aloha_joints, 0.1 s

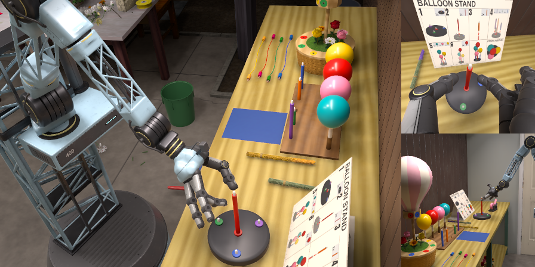R joints 10 24 15 130 6 -26 78, 765 46 1010, 80 7 -60, 10 -99 2, 41, tips 0 -33 175, 30 114 165, 0 31 178, -30 114 165. Torso joints 485. Base. Camera 1225 -536 1890, -50 56 -66, 81 58 -12
[0.167, 0.416, 0.255, 2.261, 0.106, -0.454, 1.354, 0.27, 0.000, -0.033, 0.175, 0.030, 0.114, 0.165, 0.000, 0.031, 0.178, -0.030, 0.114, 0.165, 0.485, 0.000, 0.000, 0.000]

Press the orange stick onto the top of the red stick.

[0.142, 0.353, 0.266, 2.319, 0.135, -0.452, 1.351, 0.33, 0.000, -0.039, 0.176, 0.030, 0.123, 0.158, 0.000, 0.036, 0.178, -0.030, 0.123, 0.158, 0.485, 0.000, 0.000, 0.000]
